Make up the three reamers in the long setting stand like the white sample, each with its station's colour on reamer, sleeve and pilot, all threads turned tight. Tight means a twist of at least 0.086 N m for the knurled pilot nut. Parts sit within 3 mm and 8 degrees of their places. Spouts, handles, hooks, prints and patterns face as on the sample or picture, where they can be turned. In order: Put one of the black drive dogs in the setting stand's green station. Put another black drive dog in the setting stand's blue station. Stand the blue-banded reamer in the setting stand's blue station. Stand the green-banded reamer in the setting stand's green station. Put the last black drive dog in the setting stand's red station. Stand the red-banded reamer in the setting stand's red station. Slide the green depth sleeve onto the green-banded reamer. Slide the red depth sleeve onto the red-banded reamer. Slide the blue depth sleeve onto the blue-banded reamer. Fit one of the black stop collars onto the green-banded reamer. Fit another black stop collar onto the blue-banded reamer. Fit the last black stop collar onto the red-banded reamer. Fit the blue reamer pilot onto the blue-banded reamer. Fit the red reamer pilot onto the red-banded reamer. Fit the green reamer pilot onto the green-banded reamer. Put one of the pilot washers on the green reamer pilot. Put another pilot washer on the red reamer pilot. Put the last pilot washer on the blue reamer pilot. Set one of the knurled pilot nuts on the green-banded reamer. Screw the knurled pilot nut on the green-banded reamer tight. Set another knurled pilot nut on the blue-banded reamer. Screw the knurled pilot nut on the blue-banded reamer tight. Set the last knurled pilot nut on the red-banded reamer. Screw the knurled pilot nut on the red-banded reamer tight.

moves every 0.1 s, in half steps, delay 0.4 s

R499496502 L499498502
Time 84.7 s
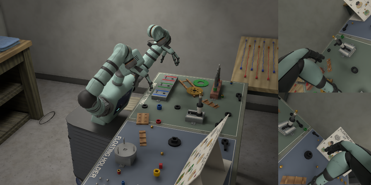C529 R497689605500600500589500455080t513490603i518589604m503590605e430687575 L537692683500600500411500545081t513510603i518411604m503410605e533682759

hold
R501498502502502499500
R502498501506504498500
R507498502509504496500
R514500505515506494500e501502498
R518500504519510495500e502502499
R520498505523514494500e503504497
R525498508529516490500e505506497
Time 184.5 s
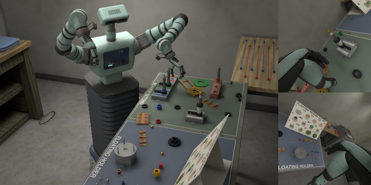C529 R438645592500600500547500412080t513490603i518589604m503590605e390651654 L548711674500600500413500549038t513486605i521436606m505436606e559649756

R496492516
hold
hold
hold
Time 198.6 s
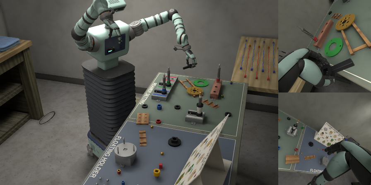C529 R461645660500600500565500424080t513490603i518589604m503590605e401651709 L581743778500600501437500578028t513481605i520442605m505440605e556670864

L439502458500536500500
L439500458499534502500
L440500460499534502500
L440500462500534500500e500498454
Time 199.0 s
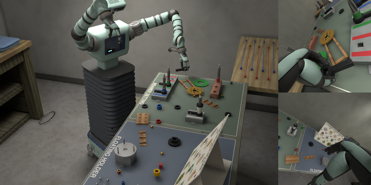C529 R461645660500600500565500424080t513490603i518589604m503590605e401650709 L568744769501600500460500592028t513481605i520442605m505440605e557670858

L445500463500534500500
L457500470500526500500
L470498481498516501500
L484498494498508501500
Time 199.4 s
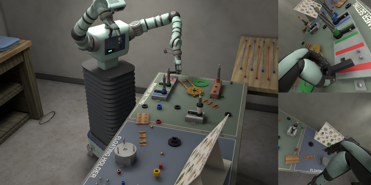C529 R461645660500600500565500424080t513490603i518589604m503590605e401650709 L556745760500600500482500598028t513481605i520442605m505440605e558671852

hold
hold
hold
L498496501
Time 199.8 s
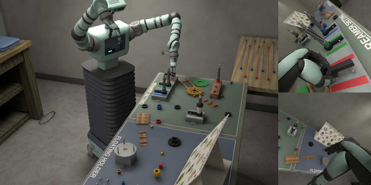C529 R461645660500600500565500424080t513490603i518589604m503590605e401651709 L548746754500600500500500600028t513481605i520442605m505440605e558672845

hold
hold
L499498502
hold
L499496502
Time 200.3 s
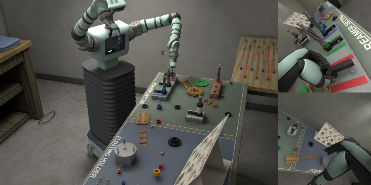C529 R461645660500600500565500424080t513490603i518589604m503590605e401651709 L548746754500600500500500600028t513481605i520442605m505440605e558672844

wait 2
L497502503502500508500
L497508503501500512500
L499510502499500511500
L499510502
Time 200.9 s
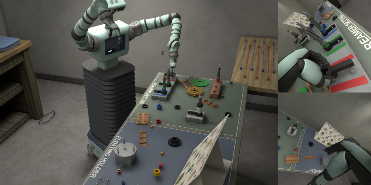C529 R461645660500600500565500424080t513490603i518589604m503590605e401651709 L548746754500600500500500600028t513481605i520442605m505440605e558672844

L499512502
L499514502
L499512502
L496508501501500502500
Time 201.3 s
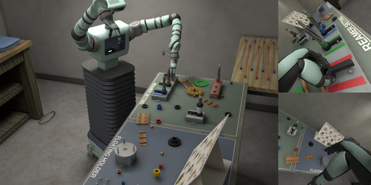C529 R461645660500600500565500424080t513490603i518589604m503590605e401651709 L548748754494600500500500600028t513481605i520442605m505440605e559674844

hold
hold
L499496502
hold
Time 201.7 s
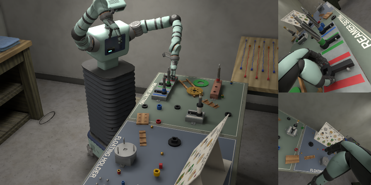C529 R461645660500600500565500424080t513490603i518589604m503590605e401651709 L548752754493600500500500600028t513481605i520442605m505440605e559676844

Lt501483496i498508498m500508498
Lt500494499i499503499m500503499
Lt500501500i500499500m500499500
Lt500501500i501499500
Lt500501500i500498500m500498500
Lt500502500i500498500m500498500
L499498502t500505500i500493500m500494500
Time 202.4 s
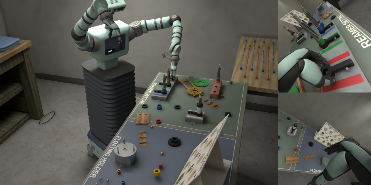C529 R461645660500600500565500424080t513490603i518589604m503590605e401651709 L548752754492600500500500600032t513484605i520441606m505438605e559676843

Lt500510499i500488500m500489500
Li500490500m500492500
Lt500505500m500494500
Lm501497500
hold
L499494502
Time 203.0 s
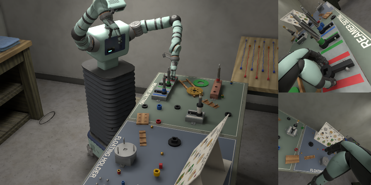C529 R461645660500600500565500424080t513490603i518589604m503590605e401651709 L548752754492600500500500600046t513490605i520432606m505430605e559676844

L499474502
L499456502t500498500i500502500m500502500
L508452506499492498500t500496500i500504500m500505500
L520458511499484498500i500504500
L536466519500476500500t500496500i500505500m500505500e494478518
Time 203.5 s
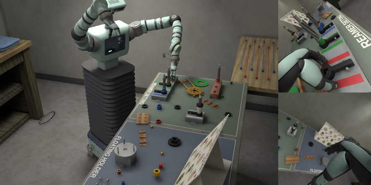C529 R461645660500600500565500424080t513490603i518589604m503590605e401651709 L548751754492600500500500600053t512493605i520428606m506426605e559675844

L550472524500468500500t500496500i500504500m500505500
L556474525499464498500t500499500i500501500m500501500
L557474526501462498500t500492499i500504499m499504499
L555474527501462498500t500499500i500501500m500502500
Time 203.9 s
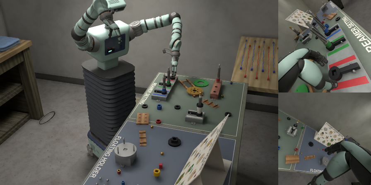C529 R461645660500600500565500424080t513490603i518589604m503590605e401651709 L551742756493600499492500600046t513490605i520432606m506431605e558670849

L555474527501462498500t500495499i500504499m500503499
L554474525501464498500t500502500i500499500m500500501
L554474525501464498500
L554474525501462498500
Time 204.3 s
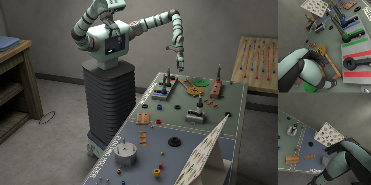C529 R461645660500600500565500424080t513490603i518589604m503590605e401651709 L562738761494600498468500595040t513487605i520435605m506434605e557668853

L555474527501462498500
L555476527501464498500e495486497
L554474525501464498500
L554474525501464498500
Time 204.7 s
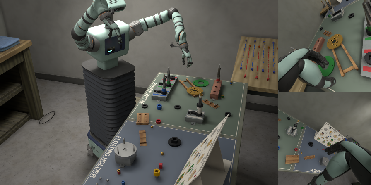C529 R461645660500600500565500424080t513490603i518589604m503590605e401651709 L575733766495600497443500582037t513485604i520436605m505435605e556666857

L554474525501462498500
L554474525501462498500
L554474525503464497500
L556474525503464497500
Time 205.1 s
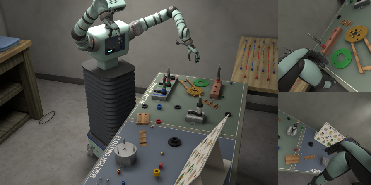C529 R461645660500600500565500424080t513490603i518589604m503590605e401651709 L588728772497600497422500563038t513486604i520436605m505435606e555663859

L554474525502462499500
L554474525502462499500
L554474525501464498500
L554474525501464498500
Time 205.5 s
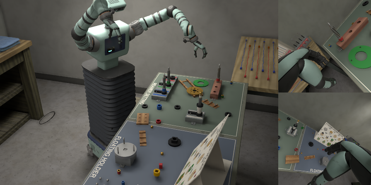C529 R461645660500600500565500424080t513490603i518589604m503590605e401651709 L602722778499600498406500535038t513486604i520436605m505435606e554662856

L552474524501466498500
L538480519502474499500
L524486512502482499500
L512492507501490498500
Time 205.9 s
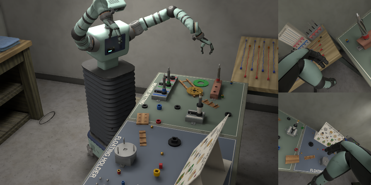C529 R461645660500600500565500424080t513490603i518589604m503590605e401651709 L614717783499600499400500507038t513486604i520436605m505435606e555661850

hold
L497496503
hold
hold
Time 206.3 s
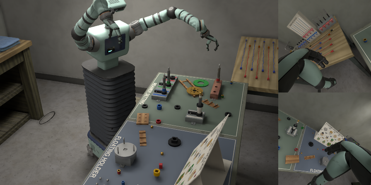C529 R461645660500600500565500424080t513490603i518589604m503590605e401651709 L622714787499600500401499489038t513486604i520436605m505435606e555661846

B506495500
B516487500
B526479501
B535472501
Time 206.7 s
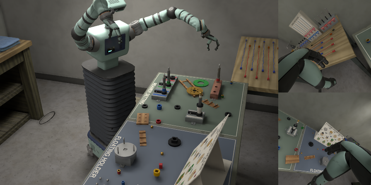C529 R461645660500600500565500424080t513490603i518589604m503590605e401651709 L622714787500600500401500489038t513486604i520436605m505435606e555661846

B542466501
B546463501
B547462501
B545464500
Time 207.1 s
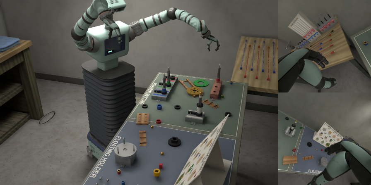C529 R461644652500600499565500424080t513490603i518589604m503590605e402651696 L623714778500600500401500489038t513486604i520436605m505435606e555662832

B541467500
B533473501
B524480501
B514489500
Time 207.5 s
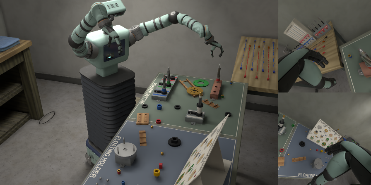C529 R463646623500600500565501424080t513490603i518589604m503590605e403651670 L624714751500600500401500489038t513486604i520436605m505435606e556661807

hold
hold
hold
hold
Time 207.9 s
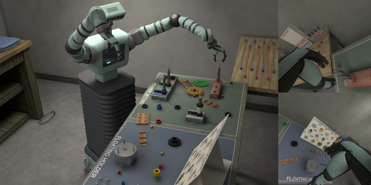C529 R463646606500600501565501424080t513490603i518589604m503590605e403650655 L624714733500600501401500489038t513486604i520436605m505435606e556661794

hold
hold
hold
hold
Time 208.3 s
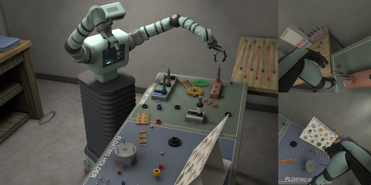C529 R463644608500600500565500424080t513490603i518589604m503590605e403651655 L624713736500600500401500489038t513486604i520436605m505435606e556661793

hold
hold
L499512502
L501526502
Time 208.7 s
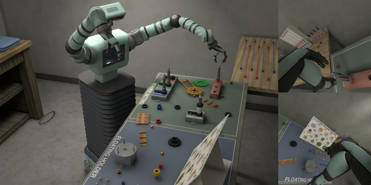C529 R463645606500600500565500424080t513490603i518589604m503590605e404651655 L624714734500600500401500489038t513486604i520436605m505435606e556661793

L501528502
L501526502
L499528502
L497530503
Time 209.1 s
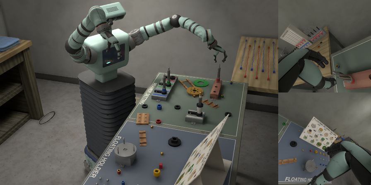C529 R463645607500600500565500424080t513490603i518589604m503590605e404651655 L624716735500600500401500489038t513486604i520436605m505435606e557663793

L497534503
L499532502
L498524501
L498512501
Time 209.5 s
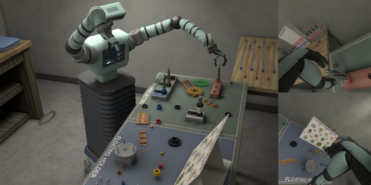C529 R463645607500600500565500424080t513490603i518589604m503590605e404651655 L625723735500600500401500489038t513486604i520436605m505435606e558665793

hold
L497498503
Lt500497500i500502500m500503499
Lt500495500i500504500m500506499
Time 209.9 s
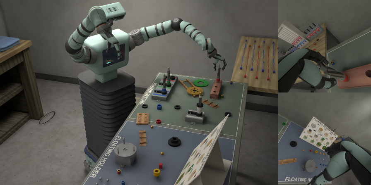C529 R463645607500600500565500424080t513490603i518589604m503590605e404651655 L625729735500600500401500489038t513486604i520436605m505435606e558667792

Li500504500m500505500
Lt500496500i500504500m500504500
Lt500496500i500504500m500504500
Lt500496500i500504500m500505500
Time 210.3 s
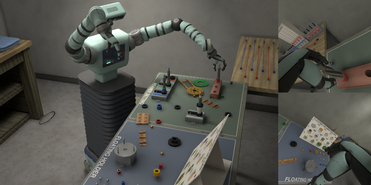C529 R463645607500600500565500424080t513490603i518589604m503590605e404651655 L625730735500600500401500489036t513485604i520436605m505436605e558667792

L496496501t500496500i500504500m500505500
Lt500496500i500504500m500505500
Lt500496500i500504500m500505500
Lt500496500i500504500m500505500
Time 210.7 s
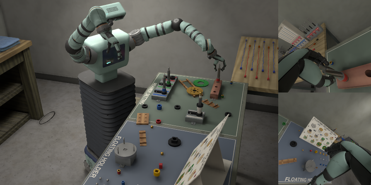C529 R463645607500600500565500424080t513490603i518589604m503590605e404651655 L625730735500600500401500489026t513480604i520441605m505442605e558667792

Lt500496500i500504500m500505500
Lt499500500i500504500m500505500
Lt500497499i500501499m500501499
Lt501491497i499503499m500502498
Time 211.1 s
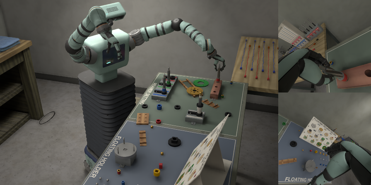C529 R463645607500600500565500424080t513490603i518589604m503590605e404651655 L625730735500600500401500489016t513476604i520446605m505448605e558667792

Lt502485495i499504498m500504497
Lt501485495i499506498m500506497
Li499507498
hold
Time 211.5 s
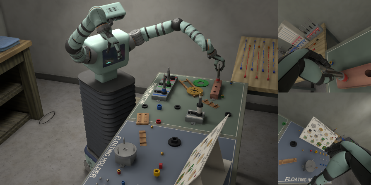C529 R463645607500600500565500424080t513490603i518589604m503590605e404651655 L625730735500600500401500489013t513475605i520448605m505451605e558667792

Li498508498
hold
hold
hold
hold
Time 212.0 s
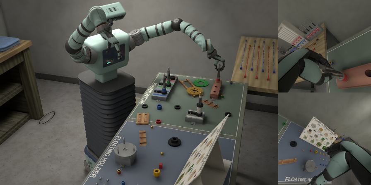C529 R463645607500600500565500424080t513490603i518589604m503590605e404651655 L625730735500600500401500489010t513473604i520448605m506451604e558667792

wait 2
L496478501
L496460501
L496442501
L494434502
L488448501
L479472499500502500500
L464484495500506500500e494484508
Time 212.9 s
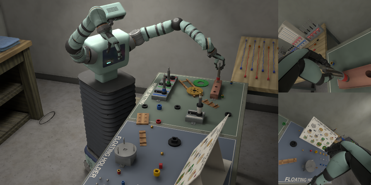C529 R464645607500600500565500424080t513490603i518589604m503590605e404651655 L625725735500600500401500489011t513473604i520448605m506451604e558665793

L444488492500506500500e491480515
L423484489500508500500e490478523
L406482488501512502500e490478523
L395480486501514502500e489478520
